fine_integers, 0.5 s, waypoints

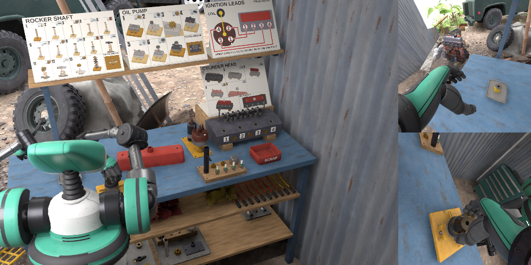R 491 -70 104, -1 0 -100, -54 -84 1, 62, tips 15 8 125, 21 86 126, 4 84 125, -12 85 122, -27 85 109. L 482 228 263, 40 -26 -88, -55 -83 0, 76, tips 15 -1 124, 21 -92 126, 4 -92 125, -12 -93 122, -27 -93 108. Base. Camera -976 -265 1186, 85 -13 -51, -15 -99 0
49066,-6952,10420,30119,-8774,-159,6177,1518,835,12468,2091,8595,12577,413,8428,12539,-1240,8480,12165,-2692,8542,10925,48192,22805,26283,27964,-8440,7050,7599,1502,-130,12419,2103,-9212,12554,405,-9246,12528,-1245,-9313,12156,-2738,-9298,10783,0,0,0

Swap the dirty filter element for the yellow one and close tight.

48915,-6756,10347,30271,-8209,-149,4894,1522,1464,12467,2087,7946,12577,416,7506,12544,-1238,7554,12167,-2773,7628,10921,48178,22815,26288,27963,-8439,7052,7615,1525,-167,12416,2099,-9244,12500,406,-9266,12529,-1251,-9320,12163,-2750,-9361,10775,8,-3,1
